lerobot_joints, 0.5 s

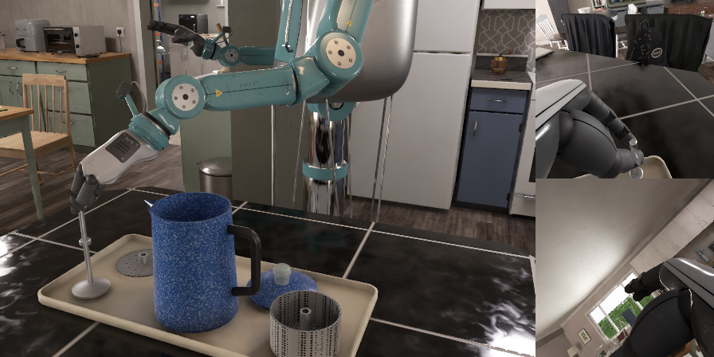R joints -23 23 6 115 33 17 68, 421 -305 368, 77 62 14, 54 -76 35, 96, tips 15 -12 123, 21 106 124, 4 106 125. L joints 21 34 -1 64 20 -40 65, 564 515 159, 49 -28 -82, -49 -87 0, 0, tips 15 -35 124, 16 -55 125, 6 -43 73. Torso joints 590. Base. Camera 427 1252 448, -19 -92 -34, -98 20 0
{"right_j1.pos": -23.0, "right_j2.pos": 23.3, "right_j3.pos": 5.6, "right_j4.pos": 115.3, "right_j5.pos": 32.9, "right_j6.pos": 17.0, "right_j7.pos": 67.8, "right_grip.pos": 100, "right_thumb_x.pos": 15.0, "right_thumb_y.pos": -12.0, "right_thumb_z.pos": 123.1, "right_index_x.pos": 21.2, "right_index_y.pos": 105.6, "right_index_z.pos": 124.3, "right_middle_x.pos": 4.0, "right_middle_y.pos": 106.3, "right_middle_z.pos": 125.3, "left_j1.pos": 21.2, "left_j2.pos": 33.6, "left_j3.pos": -1.4, "left_j4.pos": 63.6, "left_j5.pos": 19.7, "left_j6.pos": -39.9, "left_j7.pos": 65.1, "left_grip.pos": 0, "left_thumb_x.pos": 15.0, "left_thumb_y.pos": -35.5, "left_thumb_z.pos": 124.2, "left_index_x.pos": 16.1, "left_index_y.pos": -55.4, "left_index_z.pos": 125.4, "left_middle_x.pos": 6.0, "left_middle_y.pos": -43.5, "left_middle_z.pos": 72.5, "t1.pos": 590.3, "forward.pos": 0.0, "left.pos": 0.0, "turn_left.pos": 0.0}

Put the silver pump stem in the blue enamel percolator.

{"right_j1.pos": -23.0, "right_j2.pos": 23.3, "right_j3.pos": 5.6, "right_j4.pos": 115.4, "right_j5.pos": 32.9, "right_j6.pos": 17.0, "right_j7.pos": 67.9, "right_grip.pos": 100, "right_thumb_x.pos": 15.0, "right_thumb_y.pos": -12.0, "right_thumb_z.pos": 123.1, "right_index_x.pos": 21.2, "right_index_y.pos": 105.6, "right_index_z.pos": 124.3, "right_middle_x.pos": 4.0, "right_middle_y.pos": 106.3, "right_middle_z.pos": 125.3, "left_j1.pos": 18.2, "left_j2.pos": 38.2, "left_j3.pos": 3.2, "left_j4.pos": 80.5, "left_j5.pos": 20.2, "left_j6.pos": -55.4, "left_j7.pos": 69.3, "left_grip.pos": 0, "left_thumb_x.pos": 15.2, "left_thumb_y.pos": -40.3, "left_thumb_z.pos": 123.5, "left_index_x.pos": 17.1, "left_index_y.pos": -51.4, "left_index_z.pos": 124.4, "left_middle_x.pos": 6.0, "left_middle_y.pos": -43.5, "left_middle_z.pos": 69.5, "t1.pos": 590.4, "forward.pos": 0.0, "left.pos": 0.0, "turn_left.pos": 0.0}
